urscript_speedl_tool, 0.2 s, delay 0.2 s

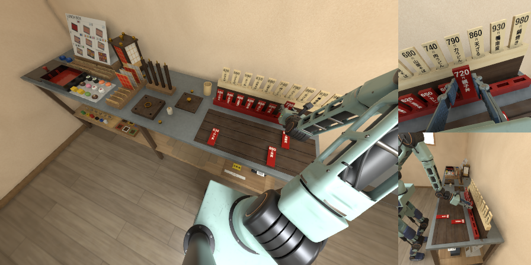R 493 563 505, 38 45 81, 91 0 -42, 41. Base. Camera 718, 0 85 53, 100 0 0

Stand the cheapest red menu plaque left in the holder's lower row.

speedl(in_tool([-0.025, -0.002, 0.017, 0.00, 0.02, 0.00]), a=5)
rq_move(197)
set_base([0.000, 0.000, 0.00])
